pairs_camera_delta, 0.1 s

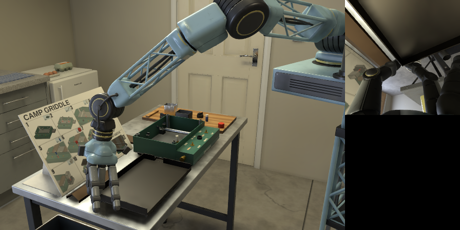R -251 239 1031, -20 96 20, 50 28 -82, 7, tips 0 -16 176, 30 125 157, 0 15 179, -30 124 157. Base. Camera 611, -1 -94 -33

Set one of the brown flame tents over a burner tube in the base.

position x=+8 y=-2 z=+6 rotation rx=+0.2 ry=+0.1 rz=-0.4 grip=-7 thumb thumb_x=+0 thumb_y=+1 thumb_z=+0 index index_x=+0 index_y=+0 index_z=+0 middle middle_x=+0 middle_y=-5 middle_z=-2 ring ring_x=+0 ring_y=+0 ring_z=+0 | base forward=+0 left=+0 turn_left=+0.0
